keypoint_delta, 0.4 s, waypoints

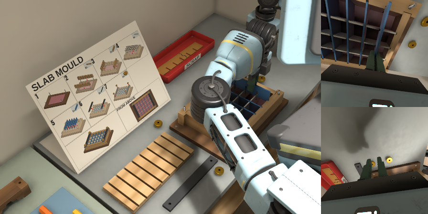R 338 873 1193, 1 100 -1, 74 -1 -68, 17. L 278 883 986, 1 100 -1, 65 0 76, 3. Base. Camera 971, -2 70 71, 100 2 0

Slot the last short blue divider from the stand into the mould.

L502532499493500499499500505 B500500500
